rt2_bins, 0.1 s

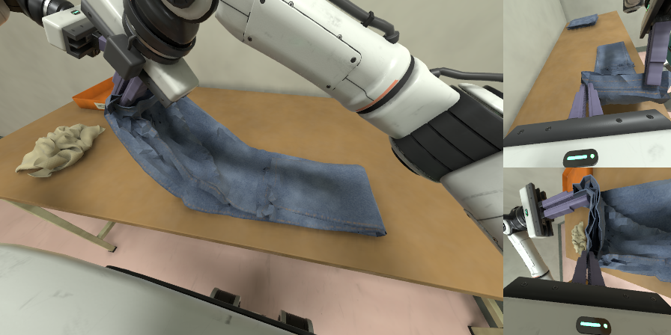R 381 329 1042, 14 79 -59, -10 -58 -81, 5. L 517 354 1042, 23 -80 -55, -97 -22 -10, 7. Base. Head 15 48. Camera 146 20 1185, 65 17 -74, 26 -97 0

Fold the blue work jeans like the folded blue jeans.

0 128 121 133 128 128 126 255 128 121 133 128 128 128 243 128 128 128 128 128
